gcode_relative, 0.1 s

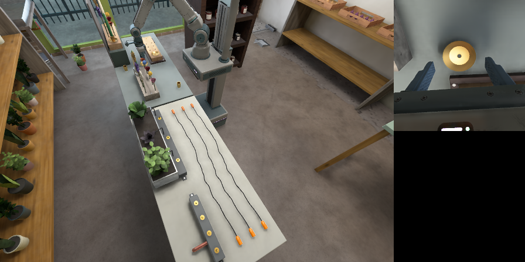R 499 -191 51, -1 0 -100, -1 -100 0, 88. Base. Camera 712 1116 873, -28 -48 -83, -88 47 4

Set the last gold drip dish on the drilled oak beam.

G91 G1 X0.2 Y0.0 Z-10.2 A0.0 B0.0 C0.0 S85.1
